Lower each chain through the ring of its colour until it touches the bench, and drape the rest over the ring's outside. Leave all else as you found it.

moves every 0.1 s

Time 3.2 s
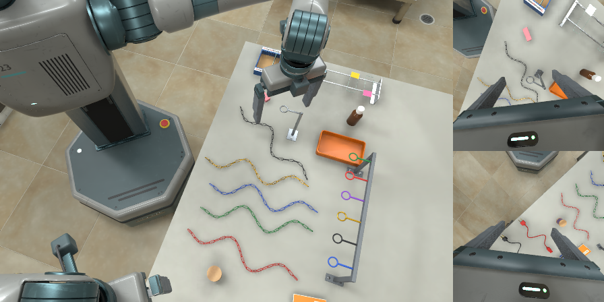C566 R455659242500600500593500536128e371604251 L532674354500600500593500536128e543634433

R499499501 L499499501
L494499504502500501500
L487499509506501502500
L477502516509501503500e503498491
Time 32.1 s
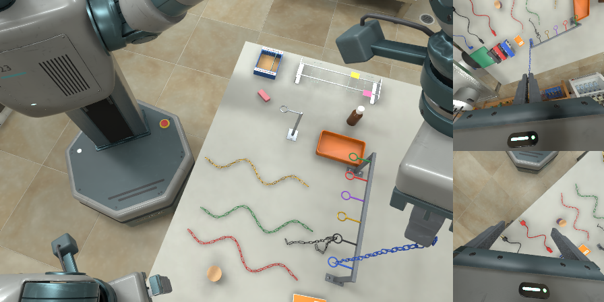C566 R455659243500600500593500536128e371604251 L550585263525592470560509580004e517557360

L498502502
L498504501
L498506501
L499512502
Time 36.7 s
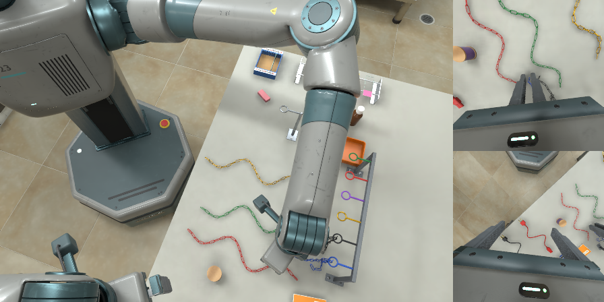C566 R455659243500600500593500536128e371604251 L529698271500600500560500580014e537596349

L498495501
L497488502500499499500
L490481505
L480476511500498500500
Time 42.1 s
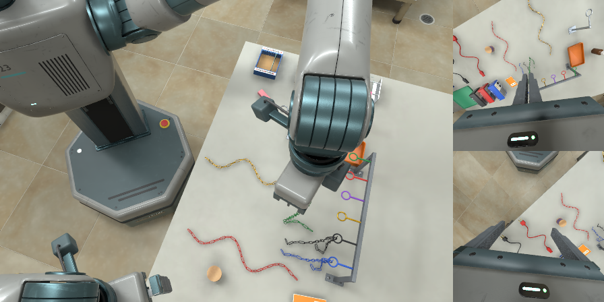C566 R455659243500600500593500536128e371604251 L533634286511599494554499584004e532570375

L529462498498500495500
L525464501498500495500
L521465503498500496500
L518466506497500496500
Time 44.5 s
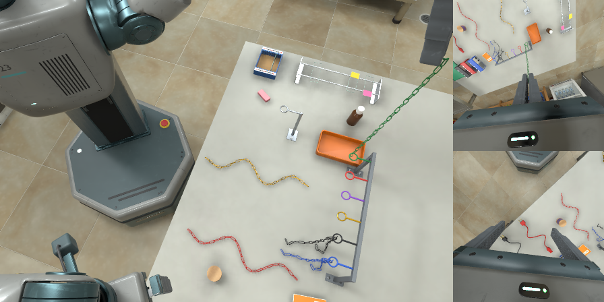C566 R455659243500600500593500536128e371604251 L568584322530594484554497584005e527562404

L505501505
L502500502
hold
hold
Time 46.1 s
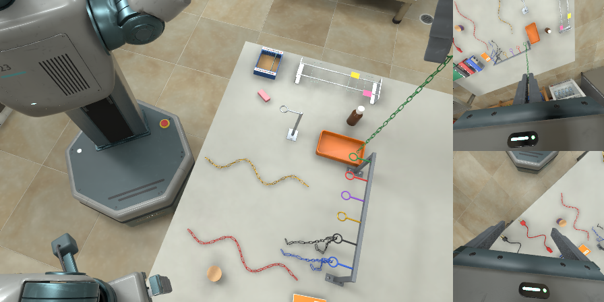C566 R455659243500600500593500536128e371604251 L570585323530594484554497584005e527562405

hold
hold
hold
hold
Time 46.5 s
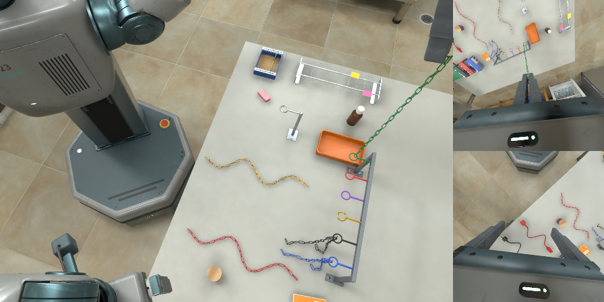C566 R455659243500600500593500536128e371604251 L570585323530594484554497584005e527562405

hold
hold
hold
hold
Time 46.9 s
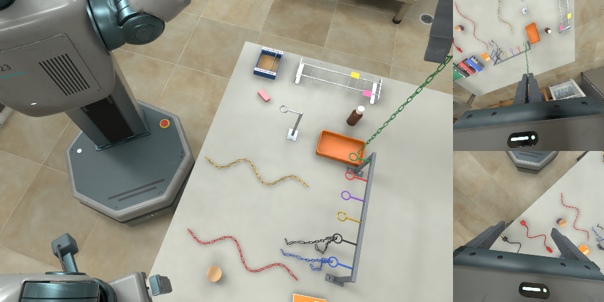C566 R455659243500600500593500536128e371604251 L570585323530594484554497584005e527562405

hold
hold
hold
hold
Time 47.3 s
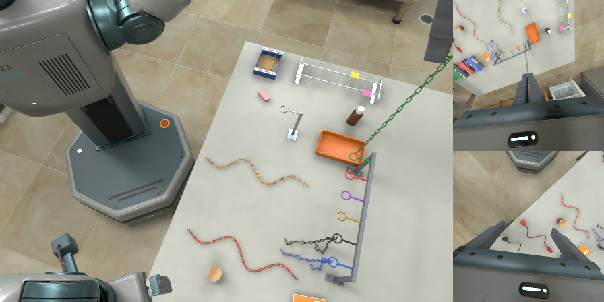C566 R455659243500600500593500536128e371604251 L570585323530594484554497584005e527562405

hold
hold
hold
hold
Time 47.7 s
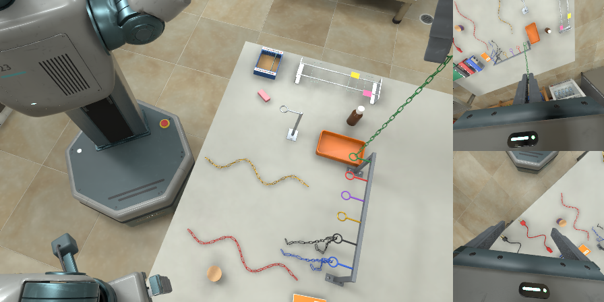C566 R455659243500600500593500536128e371604251 L570585323530594484554497584005e527562405

hold
hold
hold
hold
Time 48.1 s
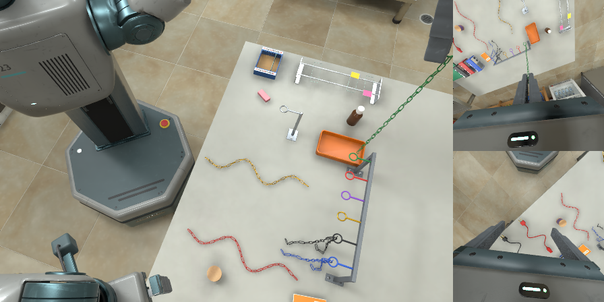C566 R455659243500600500593500536128e371604251 L570585323530594484554497584005e527562405

L498499501
hold
L497500502
hold
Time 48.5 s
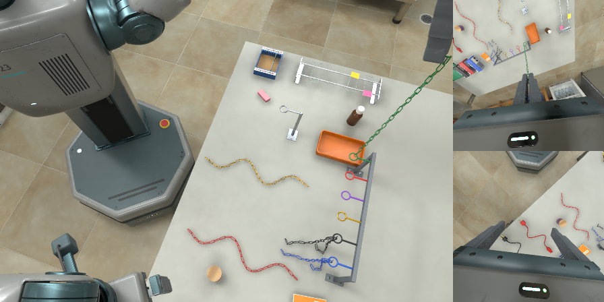C566 R455659243500600500593500536128e371604251 L569585323530594484554497584005e527562405

L497500502
L497500501
L497501501
hold
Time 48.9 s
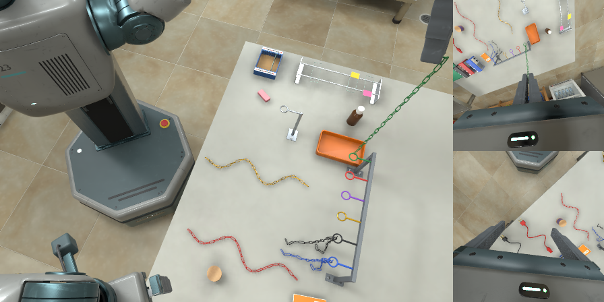C566 R455659243500600500593500536128e371604251 L569586323530594484554497584005e527563406

L498501501
L498503501
L498509501
L498517501
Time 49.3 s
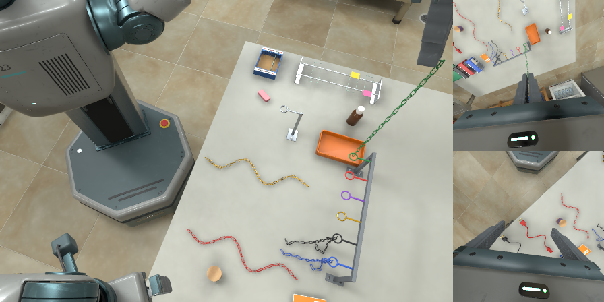C566 R455659243500600500593500536128e371604251 L569588323530594484554497584005e528563407

L498527501
L498537501
L498546501
L499552501
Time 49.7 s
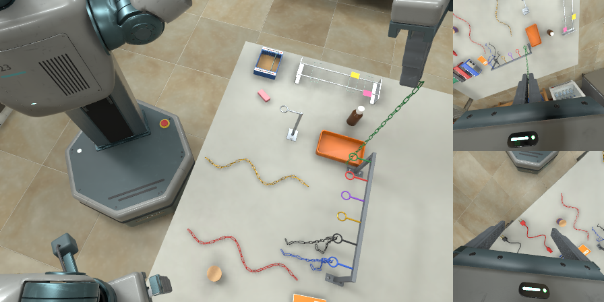C566 R455659243500600500593500536128e371604251 L569602323530594484554497584005e532570411

L498551501
L498546501
L498538500
L497530501
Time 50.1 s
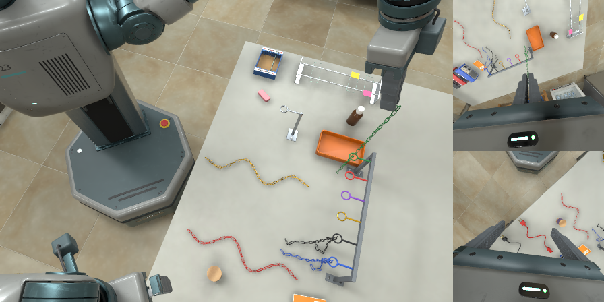C566 R455659243500600500593500536128e371604251 L569618323530594484554497584005e537580414

L491521504500500501500
L483514507501500502500
L472512511501500503500e504512506
L463515514502500504500e504513507
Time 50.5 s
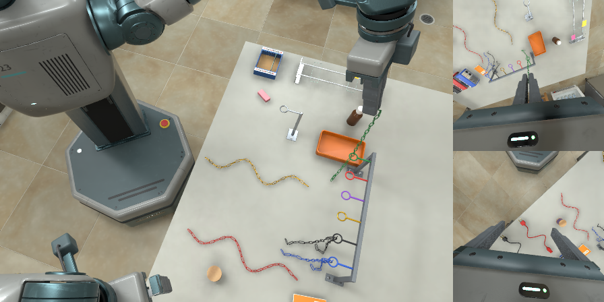C566 R455659243500600500593500536128e371604251 L563624325528595484554498584005e538584417

L455521516503500504500e505516508
L451526518503500505500e505516507
L451533518503500506500
L453539517504500507500
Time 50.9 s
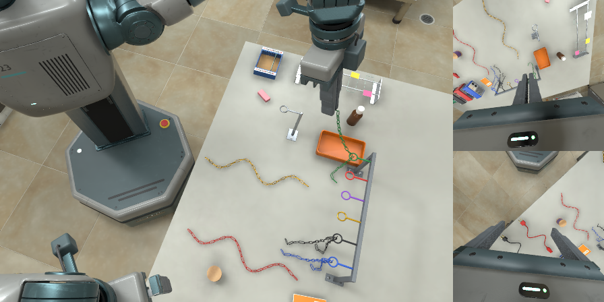C566 R455659243500600500593500536128e371604251 L546634331523596487554498584005e540590420

L459546515504500507500
L464550513504500506500
L471554511503500506500
L478557508503500506500
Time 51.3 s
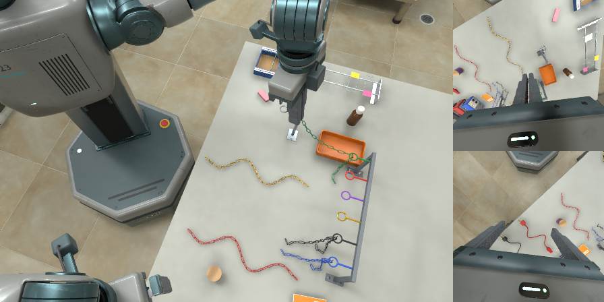C566 R455659243500600500593500536128e371604251 L535652334516598491554498584005e543599421

L487559505503500506500e510537497
L494561502503500506500e509536496
L502561499503500505500e508534496
L509560497503500505500e505524495
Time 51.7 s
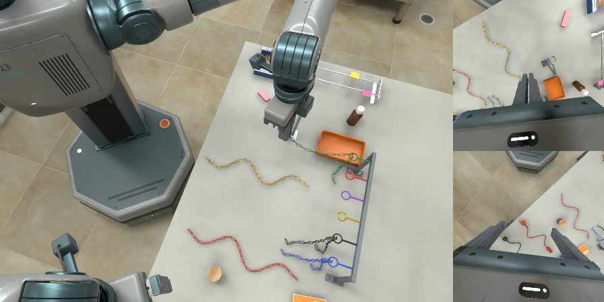C566 R455659243500600500593500536128e371604251 L534674335509599495554499584005e546612421

L517557495503500505500
L524553492502500505500
L528546491502500504500
L530538491502500503500
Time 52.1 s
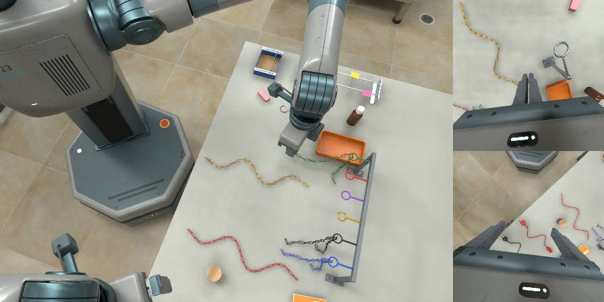C566 R455659243500600500593500536128e371604251 L542692332502600499554499584005e547614418

L526527492501500502500
L519518493500500502500
L511509496
hold
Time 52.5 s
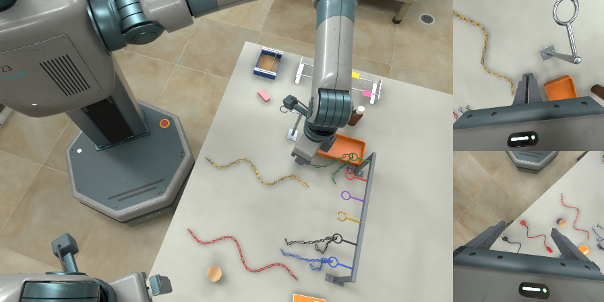C566 R455659243500600500593500536128e371604251 L549699330500600500554500584005e548611413

hold
hold
hold
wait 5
L499498501500500500510
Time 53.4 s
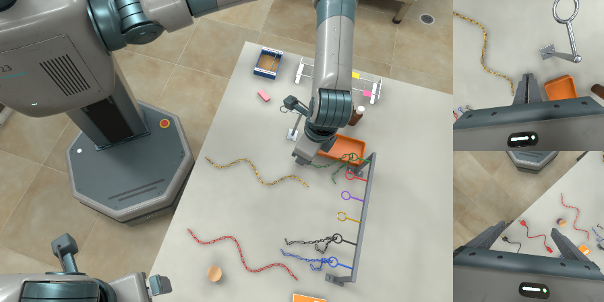C566 R455659243500600500593500536128e371604251 L549699330500600500554500584005e548611413

hold
hold
hold
L498497501
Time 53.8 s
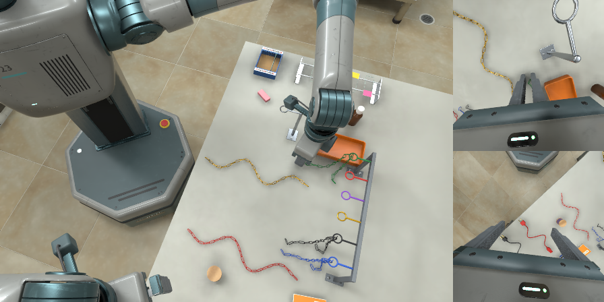C566 R455659243500600500593500536128e371604251 L549699330500600500554500584015e548611413

L495490501501500501500
L489483501502501503500
L478477501503502504500
L465475501503502504500
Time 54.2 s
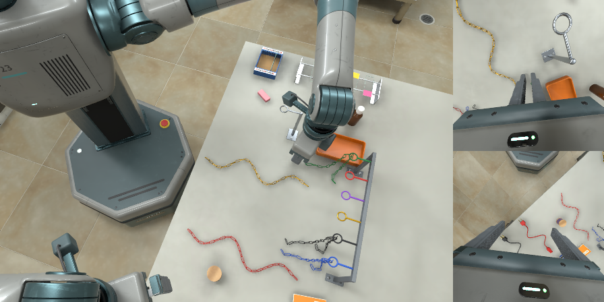C566 R455659243500600500593500536128e371604251 L544693330497600502555500583015e547609412

L452478501504501504500
L443482502504501504500
L438488502504502505500
L436492502503502505500e497479476
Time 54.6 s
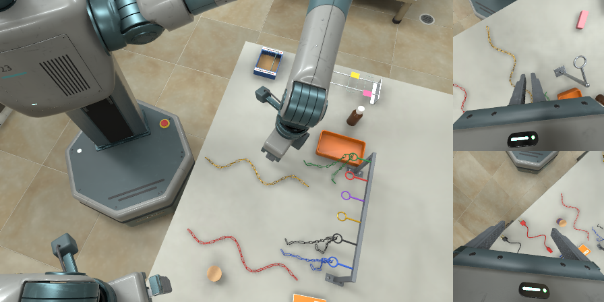C566 R455659243500600500593500536128e371604251 L525688330492599506557499582015e546600407

L435496502503501505500
L434499501503501505500
L434502501503501505500
L436504501503502505500
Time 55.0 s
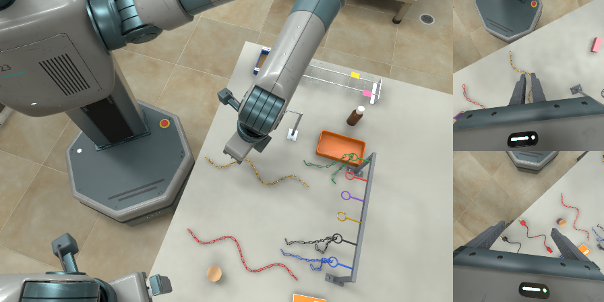C566 R455659243500600500593500536128e371604251 L503688329488599510558499581015e544590396

L443505501502502505500
L452506501502502506500
L464506502503501506500
L475506502503501505500
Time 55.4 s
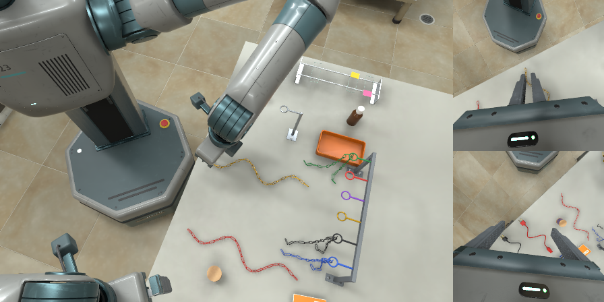C566 R455659243500600500593500536128e371604251 L487690329483597514560499580015e541584383

L486503501
L493501500500500502500
hold
hold
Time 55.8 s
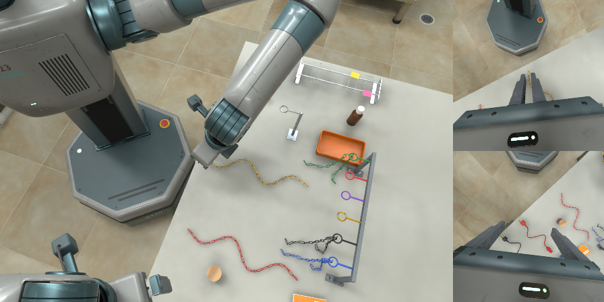C566 R455659243500600500593500536128e371604251 L485691329480597515560500580015e541585380

hold
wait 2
L500499500
Le502505500
hold
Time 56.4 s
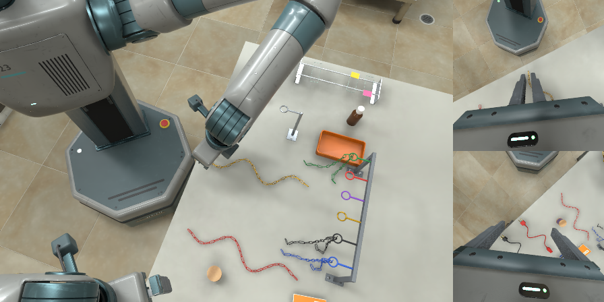C566 R455659243500600500593500536128e371604251 L485691329480597515560500580015e541585380

hold
hold
L495506504
L491512507
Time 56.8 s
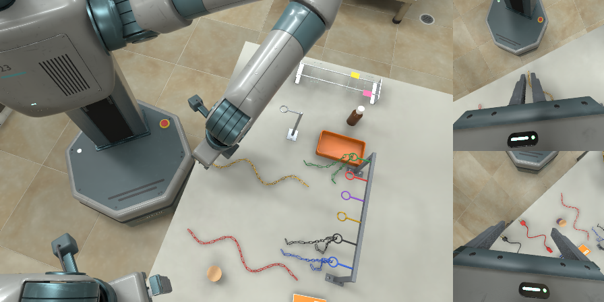C566 R455659243500600500593500536128e371604251 L485691329480597515560500580015e542586380

L490517509
L492517507
L495514505
L497509502
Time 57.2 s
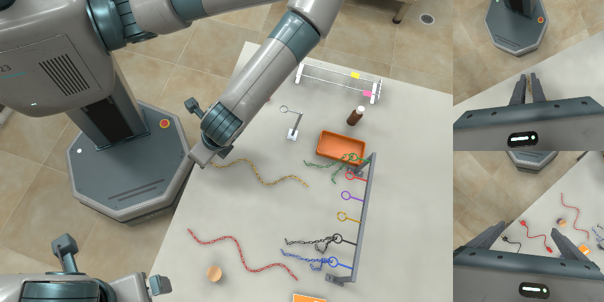C566 R455659242500600500593500536128e371604251 L482697331480597515560500580015e542587377

L498505501
L499502500
hold
L499500500
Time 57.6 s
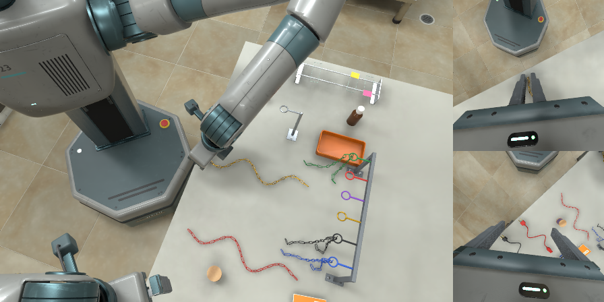C566 R455659243500600500593500536128e371604251 L482699331480597515560500580015e542588376

hold
L499499501500500500485
hold
hold
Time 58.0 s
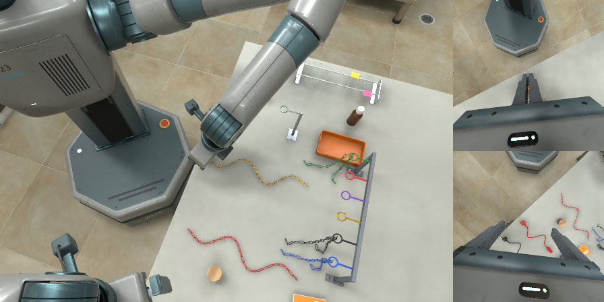C566 R455659243500600500593500536128e371604251 L482699332480597515560500580005e542588376

hold
L501494499
L506485497
L513473495
L520463494499500499500
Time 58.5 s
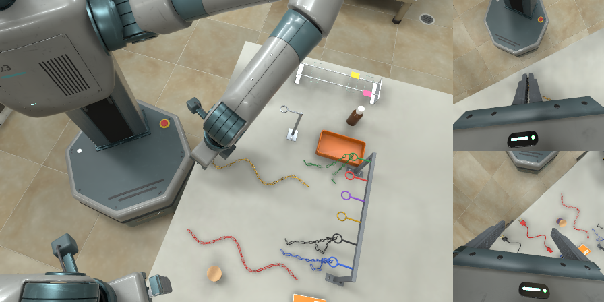C566 R455659242500600500593500536128e371604251 L484695331480597515560500580005e542587380

L526455493
L530451491499501498500e500494530
L534448490499501497500e499494527
L537448490498500496500
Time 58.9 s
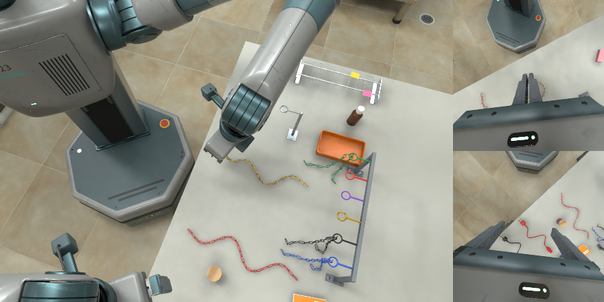C566 R455659243500600500593500536128e371604251 L495679328481597513560501580005e542585392

L540449489498500496500
L541451489497500495500
L543452489497500494500
L543454489496500494500
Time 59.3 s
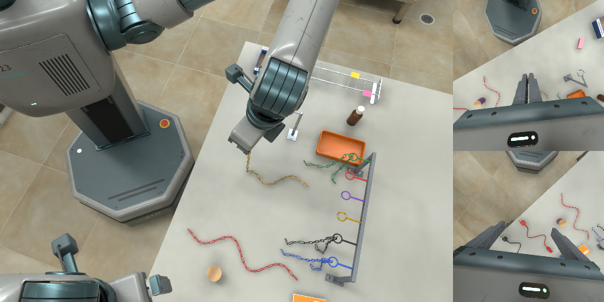C566 R455659243500600500593500536128e371604251 L509662324486599509560501580005e540583399

L543455489495500494500
L542456489495500493500e496493505
L541456489495500493500
L539456488496500493500
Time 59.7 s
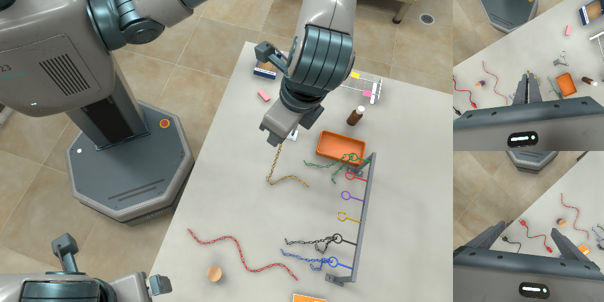C566 R455659243500600500593500536128e371604251 L525646320493600503560502580005e539580403

L537456489495500493500
L534457489495500493500
L532460490495500493500
L529462490495500494500
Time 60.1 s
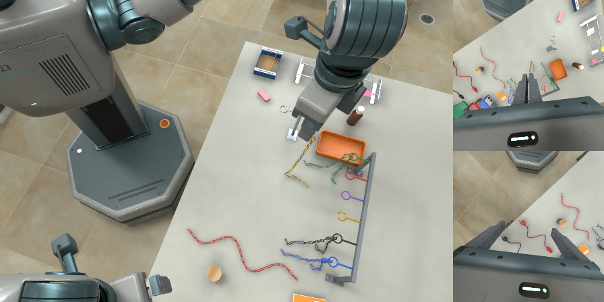C566 R455659243500600500593500536128e371604251 L538632317500600498560502580005e536576403

L525464489495500494500
L521465489495500494500
L517466489495500493500
L514466488495500493500
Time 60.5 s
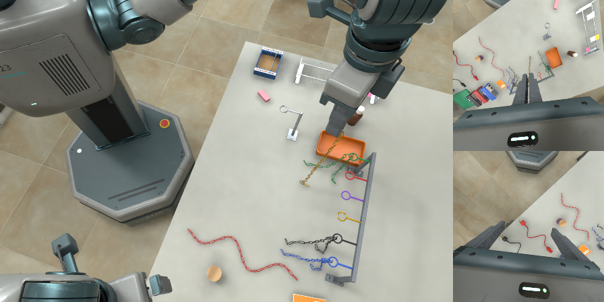C566 R455659243500600500593500536128e371604251 L546620313507599492560502580005e534571401

L510466487495500493500e493488491
L506465487495500494500e492487491
L502465487495500494500
L500465487495500494500
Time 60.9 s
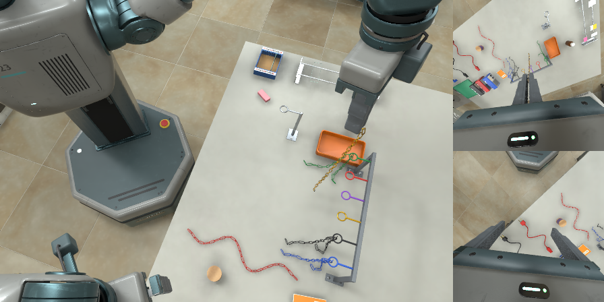C566 R455659243500600500593500536128e371604251 L549608308514598487561502580005e531566399

L499465487495500494500
L498465486495500495500
L499466485495500495500
L500468483496500496500
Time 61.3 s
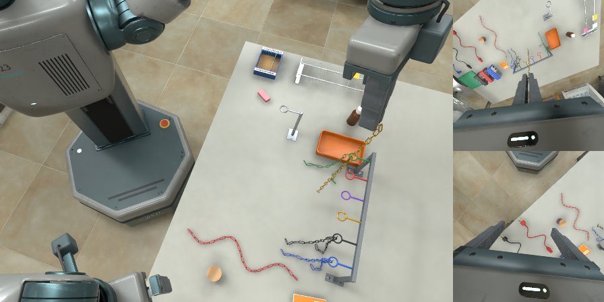C566 R455659243500600500593500536128e371604251 L550596303521596481561503579005e526560396

L503472482497500496500
L505475481497500497500
L507479480497500497500
L508481481
